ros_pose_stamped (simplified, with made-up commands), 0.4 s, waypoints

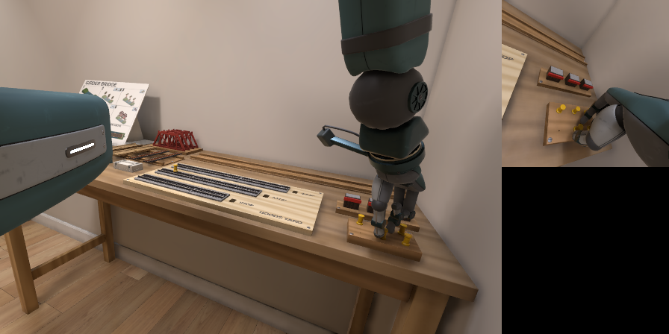R 542 258 37, 0 0 -100, 90 44 0, 8, tips 15 30 124, 16 63 125, 6 44 74. Base. Camera 280 -81 226, 6 96 -27, 100 -4 8
pose: {position: {x: 0.5417, y: 0.2582, z: 0.0375}, orientation: {x: -0.527, y: -0.850, z: 0.000, w: 0.002}}
gripper: {position: 0.0079}
thumb: {thumb_x: 0.0153, thumb_y: 0.0303, thumb_z: 0.1241}
index: {index_x: 0.0156, index_y: 0.0627, index_z: 0.1255}
middle: {middle_x: 0.0062, middle_y: 0.0437, middle_z: 0.0741}
base: {forward: 0.0000, left: 0.0000, turn_left: 0.000}

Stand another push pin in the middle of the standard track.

pose: {position: {x: 0.5416, y: 0.2583, z: 0.0317}, orientation: {x: -0.528, y: -0.849, z: 0.000, w: 0.000}}
gripper: {position: 0.0078}
thumb: {thumb_x: 0.0154, thumb_y: 0.0302, thumb_z: 0.1241}
index: {index_x: 0.0156, index_y: 0.0622, index_z: 0.1254}
middle: {middle_x: 0.0060, middle_y: 0.0434, middle_z: 0.0736}
